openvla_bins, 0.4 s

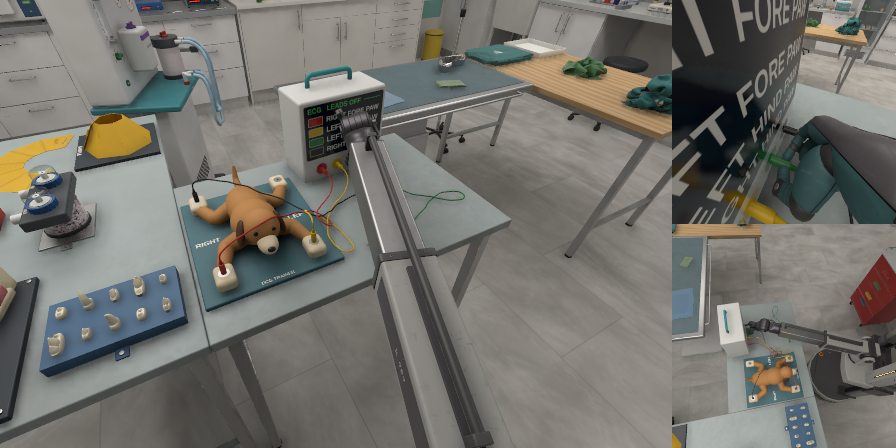R 56 -189 1033, -41 41 82, 84 -19 52, 0, tips 16 37 105, 19 57 103, 7 32 69, -8 29 63, -18 31 56. Base. Camera 1438, 0 -74 -67

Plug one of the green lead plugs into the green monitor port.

128 128 128 128 128 128 8 128 119 130 127 137 130 128 128 131 128 128 132 127 128 131 128 128 128
